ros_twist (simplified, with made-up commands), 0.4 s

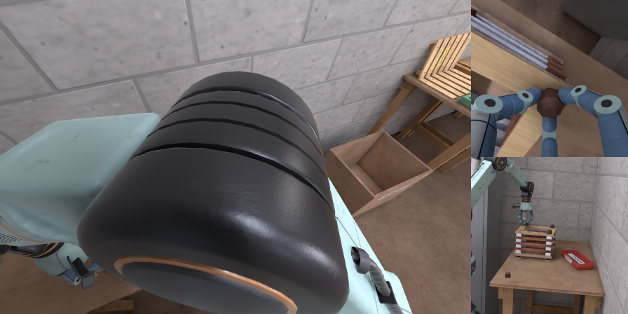R 201 486 186, 1 1 -100, -16 99 0, 23, tips 0 -20 146, 17 10 146, -17 10 146. Base. Head -13 53. Camera 47 194 681, 59 -13 -80, -22 -98 0

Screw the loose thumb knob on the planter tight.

twist: {linear: {x: 0.000, y: -0.001, z: -0.001}, angular: {x: 0.02, y: 0.01, z: -2.02}}
gripper: {position: 0.009}
thumb: {thumb_x: 0.000, thumb_y: 0.000, thumb_z: 0.000}
index: {index_x: 0.000, index_y: 0.000, index_z: 0.000}
middle: {middle_x: 0.000, middle_y: 0.000, middle_z: 0.000}
cmd_vel: {linear: {x: 0.000, y: 0.000}, angular: {z: 0.000}}
head: {pan: 0.00, tilt: 0.00}
